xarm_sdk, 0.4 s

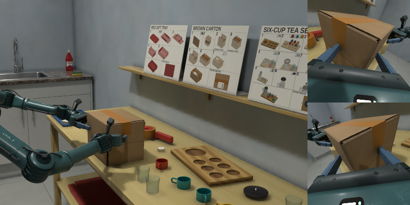R 613 -9 130, 46 87 -18, 88 -47 1, 110. L 591 218 128, 63 -75 -19, -77 -64 -1, 110. Base. Camera 191 -1470 616, 38 90 -21, 92 -39 1
right.set_servo_cartesian([613.0, -8.6, 129.9, 177.8, -79.9, 64.2])
right.set_gripper_position(850)
left.set_servo_cartesian([591.0, 217.5, 127.6, -178.4, -79.2, -51.6])
left.set_gripper_position(850)
base.move(0.0, 0.0, 0.0)

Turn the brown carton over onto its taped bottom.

right.set_servo_cartesian([609.9, -1.9, 176.5, 214.8, -76.0, 29.0])
right.set_gripper_position(847)
left.set_servo_cartesian([590.3, 212.7, 173.4, -214.1, -74.9, -18.3])
base.move(0.0, -0.1, 0.0)
